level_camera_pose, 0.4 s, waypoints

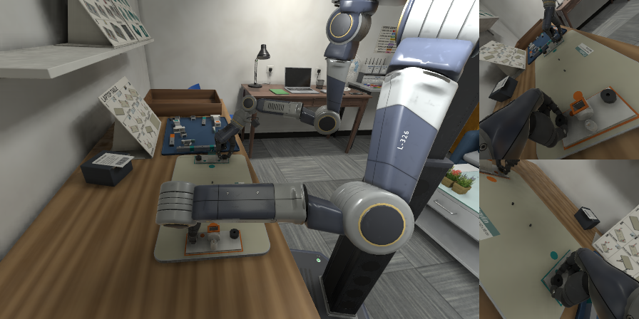R -38 463 811, 1 100 0, -90 0 -43, 10, tips 15 30 124, 15 64 126, 6 45 63, -10 42 56, -22 41 51. L -97 463 391, 0 100 0, 21 0 -98, 9, tips 16 -31 123, 15 -65 125, 6 -45 63, -10 -43 56, -22 -42 51. Base. Camera 1298, 3 51 86, 100 -5 0
R490616453501600500410500457010t500500500i500500500m500500500r500500500l500500500 L476616348500600500521500402009t500500500i500500500m500500500r500500500l500500500 B500500500

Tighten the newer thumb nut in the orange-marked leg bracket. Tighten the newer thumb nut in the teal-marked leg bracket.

R491616453501600500403501523000t502507498i501490497m500499501l501500501 L476616348500600500454500411000t500486496i502515495m500501501 B500501500
